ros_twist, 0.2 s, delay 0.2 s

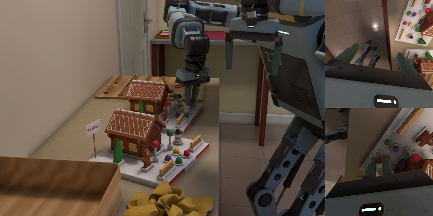R 418 -81 63, 3 -14 -99, 98 18 0, 16. L 401 272 265, 0 0 -100, 64 -77 0, 110. Base. Camera 920 1105 501, -30 -89 -34, -95 32 -1

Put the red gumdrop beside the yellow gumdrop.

right_twist: {linear: {x: -0.001, y: 0.001, z: -0.010}, angular: {x: -0.01, y: 0.01, z: 0.01}}
right_gripper: {position: 0.014}
left_twist: {linear: {x: 0.000, y: 0.000, z: 0.000}, angular: {x: 0.00, y: 0.00, z: 0.00}}
left_gripper: {position: 0.110}
cmd_vel: {linear: {x: 0.000, y: 0.000}, angular: {z: 0.00}}
